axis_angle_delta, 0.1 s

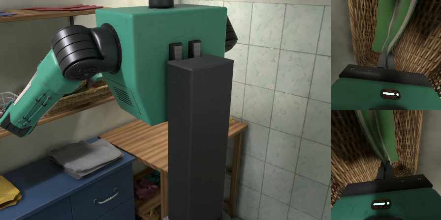R 807 -69 382, 56 11 -82, 81 14 57, 4. L 765 165 382, 55 9 -83, -81 -16 -56, 4. Base. Camera -705 550 894, 74 -55 -38, -60 -80 0

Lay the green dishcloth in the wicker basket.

right position: -0.5 -0.1 -0.5; rotation: -0.28 0.96 0.00 2.1; gripper: 0.5
left position: -0.4 -0.1 -0.5; rotation: -0.25 0.97 -0.01 1.8; gripper: 0.3
base: 0.0 0.0 0.0
